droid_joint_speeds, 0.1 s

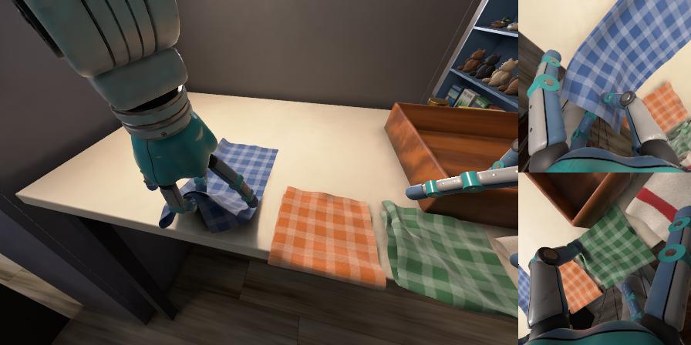R joints 107 49 -128 137 -131 52 123, 356 -202 109, 34 0 -94, -94 0 -34, 79, tips 0 -47 123, 96 0 108, 0 46 123, -96 0 109. L joints 101 39 -121 130 -122 53 123, 334 152 73, 22 0 -98, 98 3 21, 0, tips 0 1 120, 76 0 122, 0 -12 120, -76 0 122. Torso joints 528. Base. Head 14 40. Camera 159 21 281, 74 19 -65, 25 -97 0

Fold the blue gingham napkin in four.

[0.00, 0.00, 0.00, 0.00, 0.01, 0.00, 0.00, 0.37, 0.000, 0.000, 0.000, 0.000, 0.000, 0.000, 0.000, 0.000, 0.000, 0.000, 0.000, 0.000, 0.17, 0.12, 0.04, -0.03, 0.34, -0.10, -0.30, 1.00, 0.000, 0.000, 0.000, 0.000, 0.000, 0.000, 0.000, 0.000, 0.000, 0.000, 0.000, 0.000, 0.000, 0.000, 0.000, 0.00, 0.00, 0.00]
